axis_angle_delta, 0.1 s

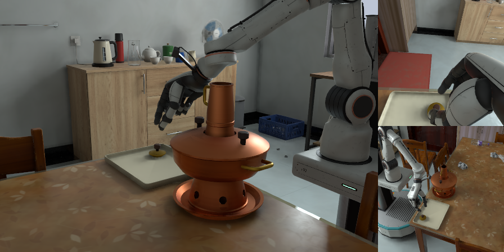R 562 -325 882, 45 -13 -88, -29 -96 -1, 22, tips 21 36 176, 21 97 178, 9 62 105, -14 57 93, -31 55 85. Base. Camera 1149 654 1181, -56 -79 -26, -82 58 1

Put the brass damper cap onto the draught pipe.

position: -0.2 -1.4 -3.2; rotation: -0.28 -0.03 0.96 1.3; gripper: 2.2; thumb: 0.0 -0.1 0.0; index: 0.0 0.1 0.0; middle: 0.0 0.0 0.0; ring: 0.0 0.0 0.0; little: 0.0 0.0 0.0
base: 0.0 0.0 0.0
